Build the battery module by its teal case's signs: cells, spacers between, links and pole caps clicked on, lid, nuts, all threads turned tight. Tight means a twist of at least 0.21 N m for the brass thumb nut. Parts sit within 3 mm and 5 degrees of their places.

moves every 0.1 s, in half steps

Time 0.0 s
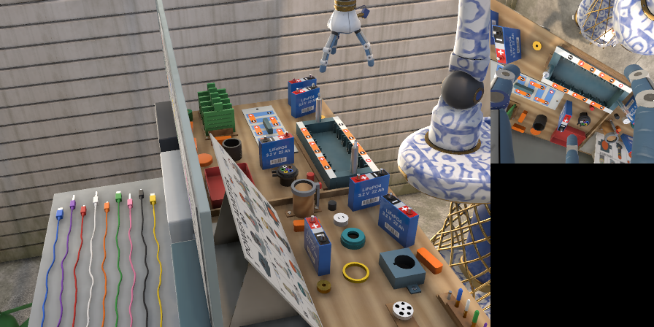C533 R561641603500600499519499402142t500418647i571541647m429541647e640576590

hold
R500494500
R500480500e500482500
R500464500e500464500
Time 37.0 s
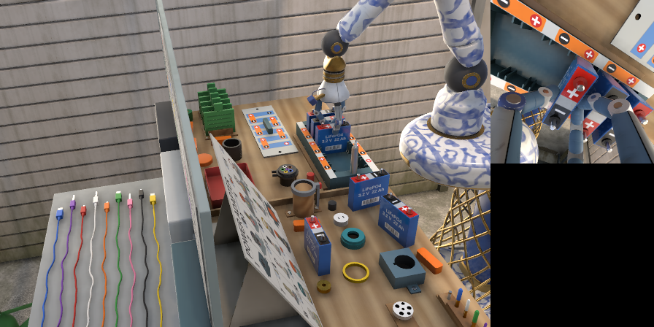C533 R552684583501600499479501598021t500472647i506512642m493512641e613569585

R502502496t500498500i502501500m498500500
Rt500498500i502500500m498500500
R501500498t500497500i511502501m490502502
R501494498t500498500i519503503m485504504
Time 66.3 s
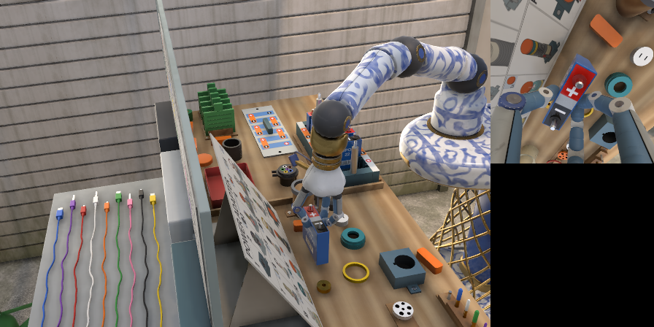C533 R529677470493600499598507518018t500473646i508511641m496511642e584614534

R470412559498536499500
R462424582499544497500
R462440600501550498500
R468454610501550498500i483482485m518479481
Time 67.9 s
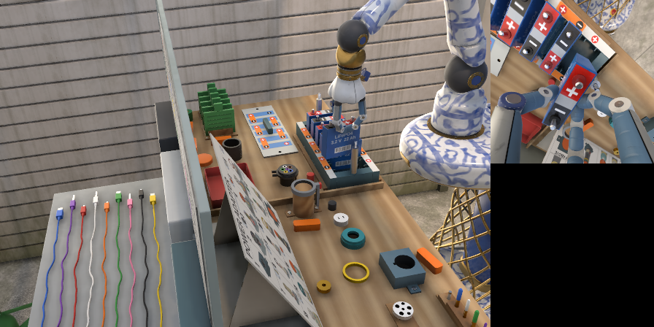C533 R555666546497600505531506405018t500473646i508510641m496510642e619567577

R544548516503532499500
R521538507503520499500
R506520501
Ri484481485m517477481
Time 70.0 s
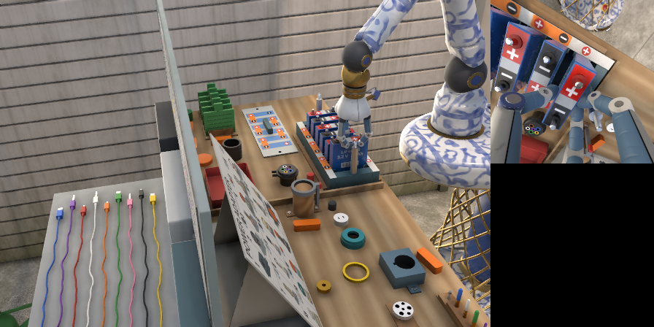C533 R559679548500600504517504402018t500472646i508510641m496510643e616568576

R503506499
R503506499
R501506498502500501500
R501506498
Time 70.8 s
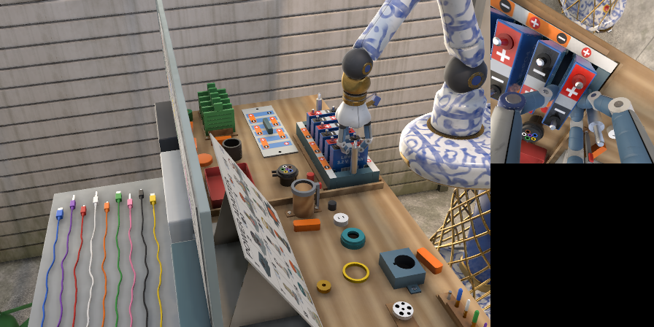C533 R559683548500600506517506402018t500472646i507510642m496510643e614569575

R501506498
R501506498
hold
hold
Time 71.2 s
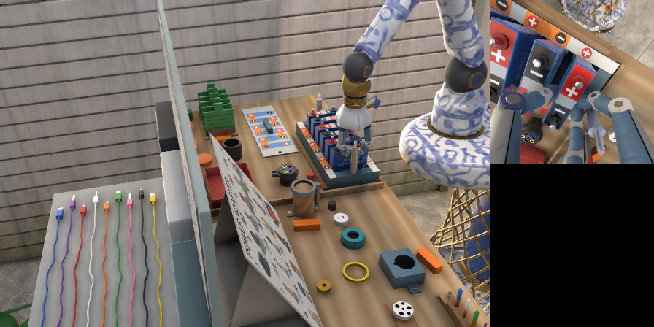C533 R559685547500600506517506402018t500472646i507510642m496510643e613570574

hold
R501500498t500516494i490491493m510487491
Rt500499500i499500500m501500500
R501500498i501500500m499500500
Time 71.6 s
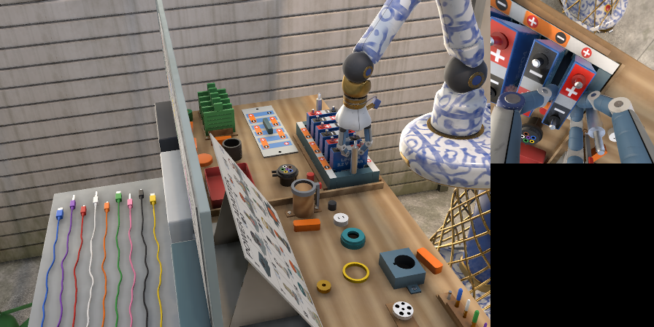C533 R559685547499600506517506402020t500470647i508510642m496510643e613570574

Rt500499500i501501500m499501500
Rt500499500i502501500m498501500
R501500498t500498500i502501500m498501500
Rt500495499i510504502m489504501
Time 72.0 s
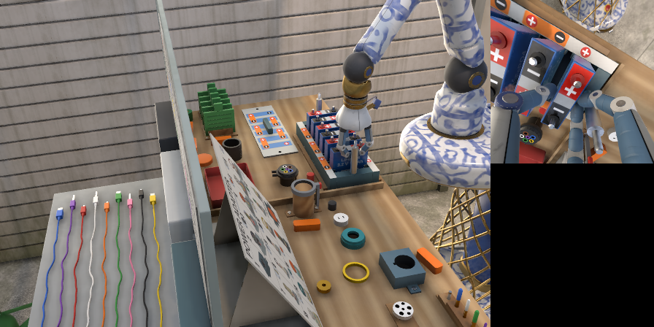C533 R559685547499600507517507402024t500468647i510511642m493512643e613570574

Rt500495499i513504503m484504502
R500500500i513503504m484503503
Rt500497500m488502502
R500496500t500497501i505501502
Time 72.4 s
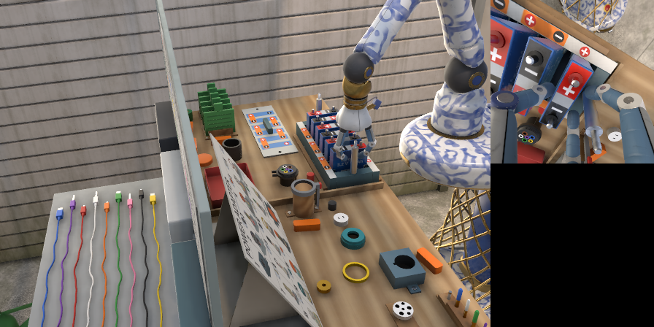C533 R559685547499600506517506402044t500465646i523515646m477515646e613570574

R500490500t500497501
R500474500i502500500
R496458503t500501500i498498500m501498500
R477448513t500508500i497497500m503497500
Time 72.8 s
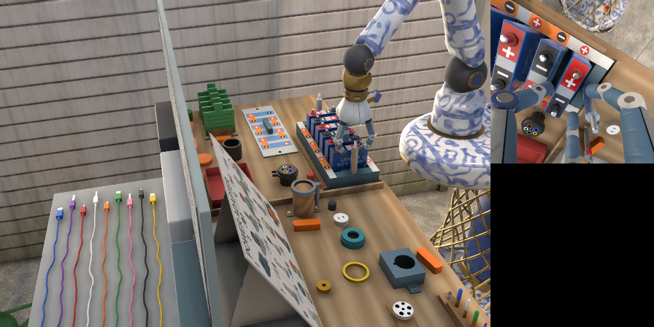C533 R559678547499600506517506402046t500464647i524514647m475515646e615569575

R455448526t500512500
R422468545t500506498i492495497m508495497
R397492559502500501500t500501500i499500500m501500500
R388510564t500501500i499500500
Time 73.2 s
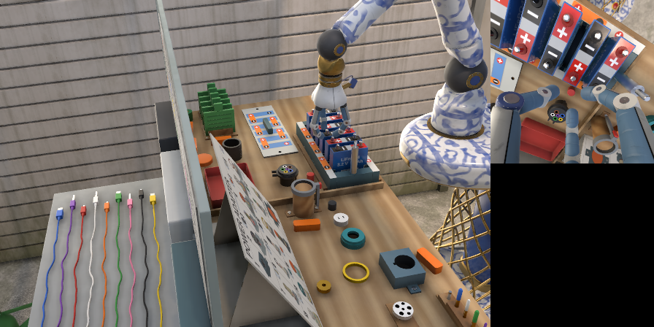C533 R541673557500600507517507402033t500472646i520511646m480512645e610571577

R397512559t500511497i489494495m510495496
R421510547t500501501i502501501m499500501
R446508531t500502499i498499499m503498499
R475504514t500497502i507504503m494503503
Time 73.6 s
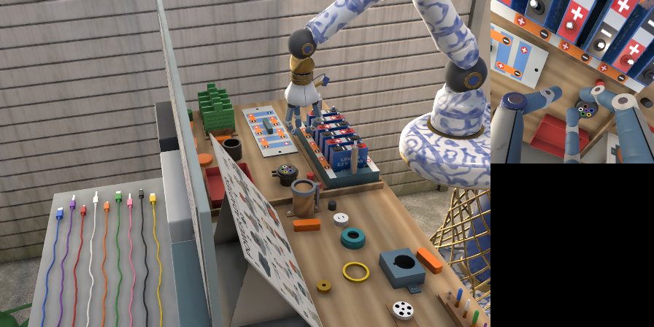C533 R527675565500600507517507402027t500476646i518510645m482510645e598577579

hold
Rt500499501
R500500500
hold
hold
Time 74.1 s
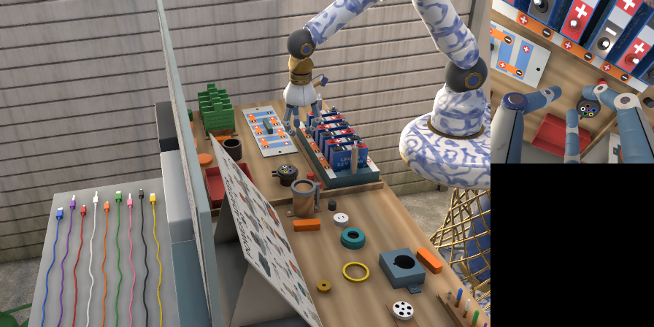C533 R526675566499600507517507402033t500475647i521512647m479512647e597577579

B501497500
B503490500
B506479500
B509467500
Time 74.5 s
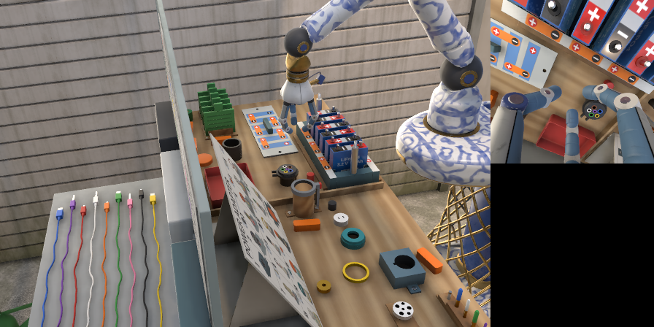C533 R524675571499600507517507402033t500475647i521512647m479512647e595577583

B512457500
B515449500
B517443500
B519438500
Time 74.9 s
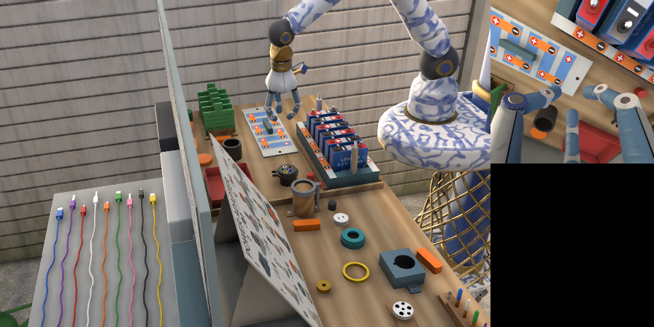C533 R513675592499600507517507402033t500475647i521512647m479512647e585577602

B519436500
B519435500
B518436500
B517440500
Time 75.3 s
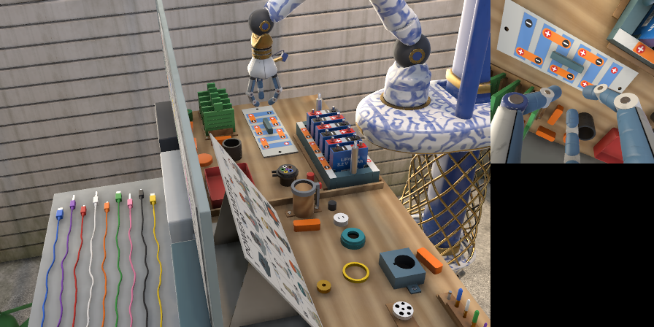C533 R500675617499600507517507402033t500475647i521512647m479512647e573577628

B515447500
B513455500
B511463500
B508474499
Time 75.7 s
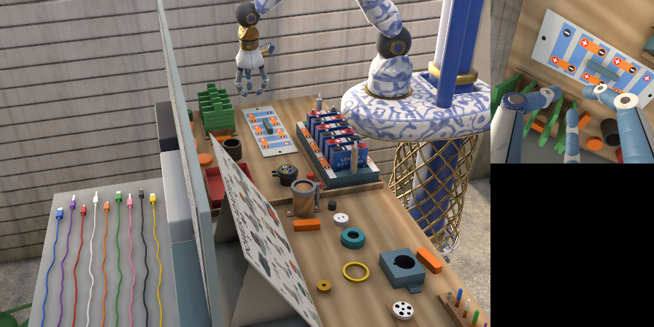C533 R491675634499600507517507402033t500475647i521512647m479512647e563577646

B504485500
hold
hold
hold
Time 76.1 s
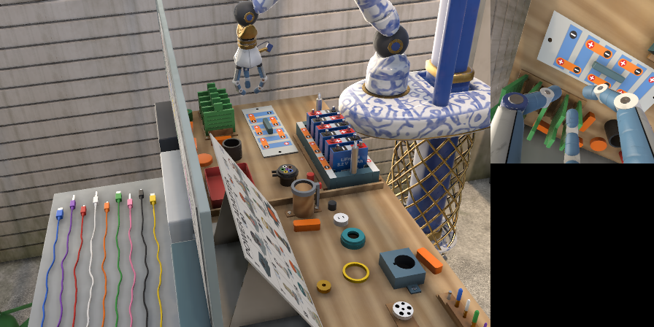C533 R491675636499600507517507402033t500475647i521512647m479512647e562577650

hold
hold
hold
R486496509
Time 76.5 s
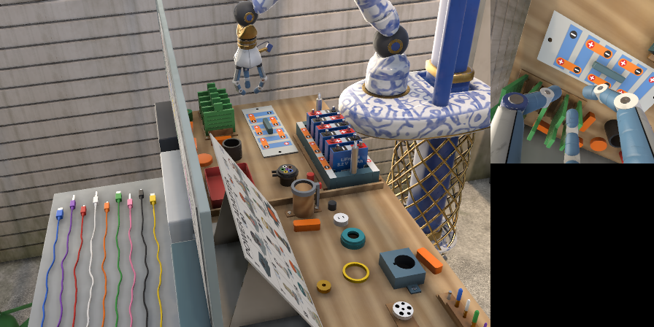C533 R490675636499600507517507402033t500475647i521512647m479512647e562577650

R469494520498500499500
R447490533
R430486545496498500500
R412480556494498499500
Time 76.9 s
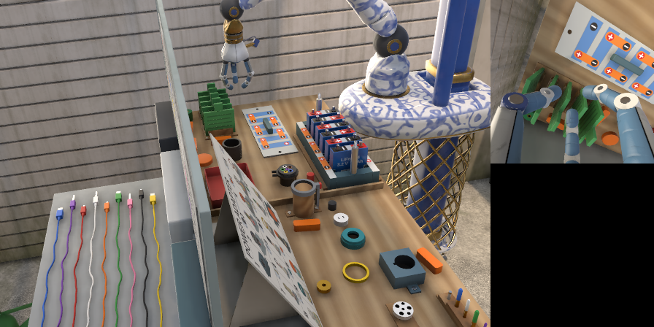C533 R478672644500600504518504402033t500475647i521512647m479512647e555582652

R405480561494498499500
R409482559495498502500
R420484551
R442488538497500501500
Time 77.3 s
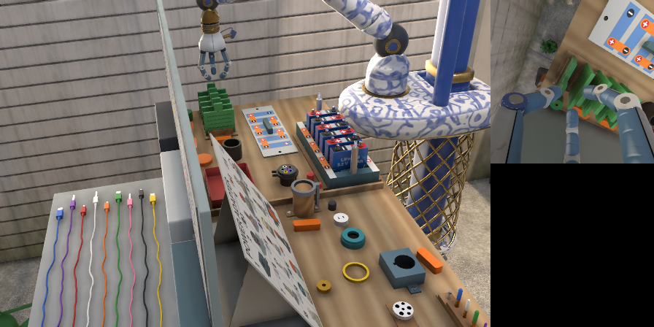C533 R460668655500600501519501402033t500475647i521512647m479512647e542595658

R460492524
R480496512
hold
hold
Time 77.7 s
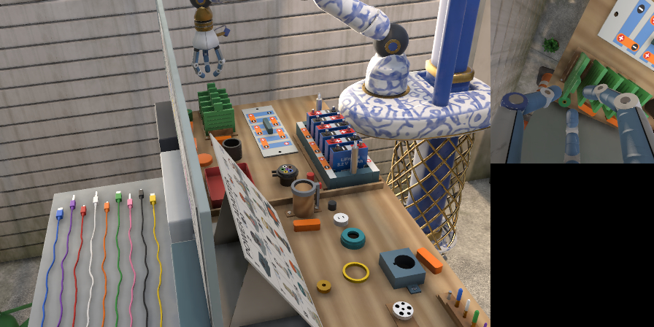C533 R457668657500600500519500402033t500475647i521512647m479512647e537601659

hold
R505510496500498500500
R506520492
R506528492
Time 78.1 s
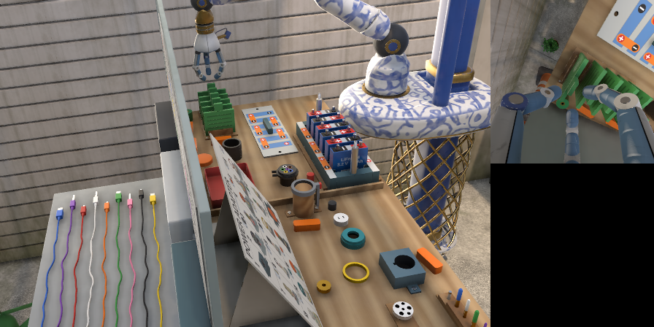C533 R457670656500600500520500402033t500475647i521512647m479512647e538600659

R505530494
R505532496
R503532499t500503500i498499500m503498500
R502530501t500505500i496498500m505497500
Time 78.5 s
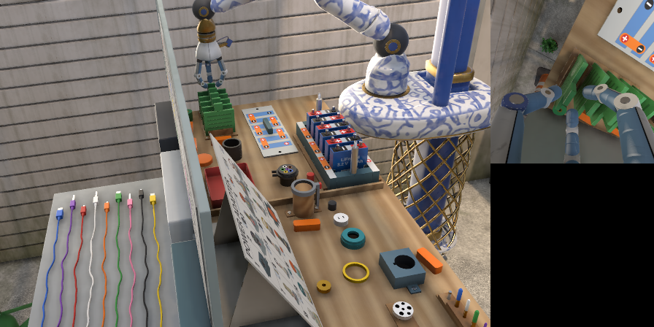C533 R458677656500600500520500402031t500476647i521512647m480512647e537601659

R502526501
R500516500t500505500i496497500m505497500
Rt500505500i496497500m505497500
Rt500505500i496497500m505497500
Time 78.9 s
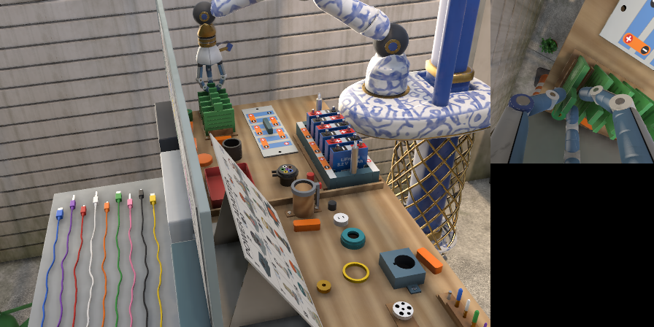C533 R458680656500600500520500402019t500483647i516509647m485508647e537601659

Rt500505500i495498500m505497500
Rt500505500i495498500m505497500
Rt500501500i495498500m503498500
Rt500499500i495497500m500500499
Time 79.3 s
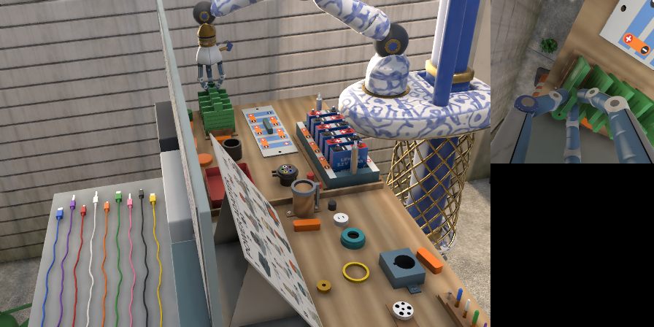C533 R458680656500600500520500402012t500485647i512508647m489507648e537601659

Ri495496500
Ri495496499
Ri494496499
Rt500509496i490493493m509495495
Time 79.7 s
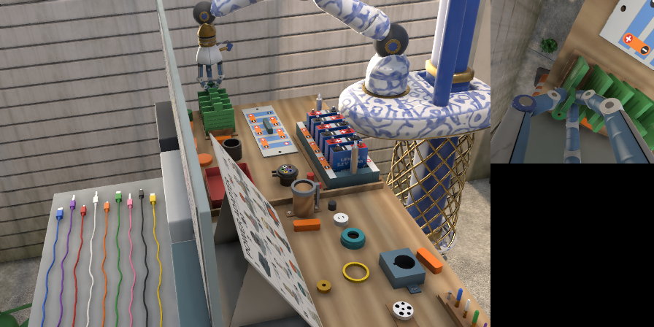C533 R458680656500600500520500402010t500483647i507505648m488507646e537601659

Rt500523487i474484478m526485481
R500496500t500535475i464478459m537478463
R500482500t500536472i463476455m536478460
R500464500t500535473
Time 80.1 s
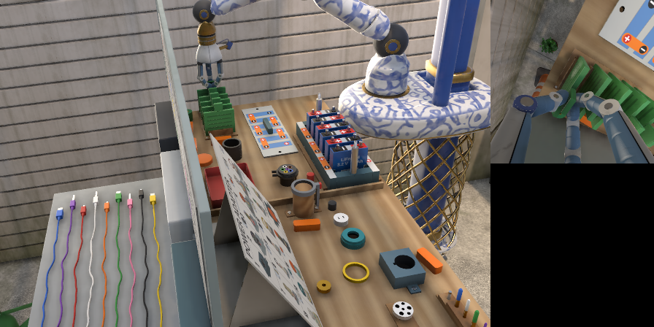C533 R458678656500600500520500402002t500487645i504505645m494505643e537601659

R500450500
R500442500t500534474
R500434500
R504428497
